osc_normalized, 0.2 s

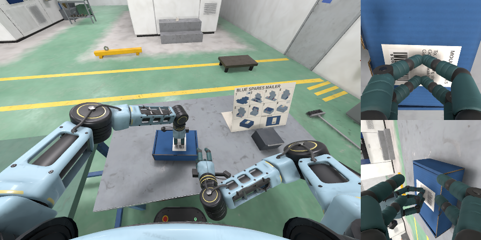R 361 -100 164, 87 -1 -50, -50 1 -87, 45, tips 19 -31 131, 19 31 131, -19 30 131, -19 -30 131. L 483 6 95, 0 0 -100, 100 -1 0, 0, tips 19 8 129, 19 -4 129, -19 -6 129, -19 6 129. Base. Head 0 50. Camera 129 -1 704, 64 0 -77, 0 -100 0

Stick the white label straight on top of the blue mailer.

[0.000, 0.000, 0.000, 0.000, 0.000, 0.000, 0.19, 0.000, 0.000, 0.000, 0.000, 0.000, 0.000, 0.000, 0.000, 0.000, 0.000, 0.000, 0.000, 0.000, 0.004, 0.013, 0.000, 0.000, 0.000, 1.00, 0.000, -0.115, -0.061, 0.000, 0.161, -0.107, 0.000, 0.162, -0.107, 0.000, -0.157, -0.107, 0.000, 0.000, 0.000, 0.000, 0.000]
